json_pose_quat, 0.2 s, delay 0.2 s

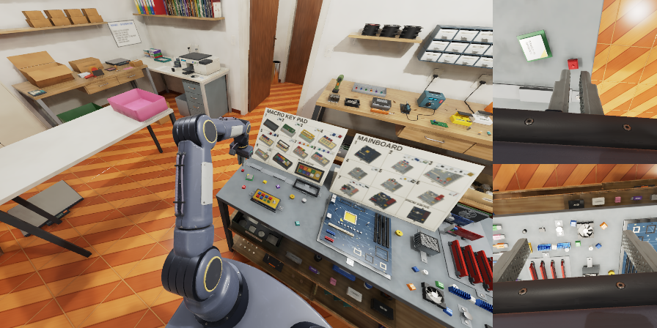R 316 -477 268, 0 0 -100, 0 100 0, 110. L 563 375 70, 0 0 -100, 1 100 0, 11. Base. Camera 43 41 694, 60 35 -72, 50 -86 0
{"right": {"position": [0.316, -0.477, 0.268], "rotation": [0.001, 0.000, -1.000, 0.000], "gripper": 0.110}, "left": {"position": [0.563, 0.375, 0.070], "rotation": [0.002, -0.006, -1.000, -0.001], "gripper": 0.011}, "base": [0.000, 0.000, 0.000]}

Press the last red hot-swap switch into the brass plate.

{"left": {"position": [0.565, 0.373, 0.065], "rotation": [0.000, -0.206, -0.979, 0.002]}}
